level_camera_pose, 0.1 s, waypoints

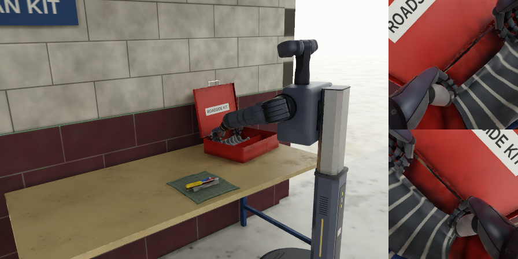R 284 631 2198, -15 98 10, -83 -18 53, 0, tips 17 44 122, 21 59 126, 5 56 125, -13 51 121, -28 53 109. L 141 630 2052, -10 98 15, 56 18 -81, 0, tips 16 -48 121, 21 -59 125, 4 -55 123, -13 -53 122, -28 -55 109. Base. Camera 697, -1 25 97, 100 4 0
R571658799485598510417482553000t500500500i500500500m500500500r500500500l500500500 L535657763490598515556518419000t500500500i500500500m500500500r500500500l500500500 B500500500

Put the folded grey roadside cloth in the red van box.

R570658800478597514419474552000t502523488i499482493m500494497l500501500 L534658764485597521554526420000t502481489i499517493m500504498r500499500
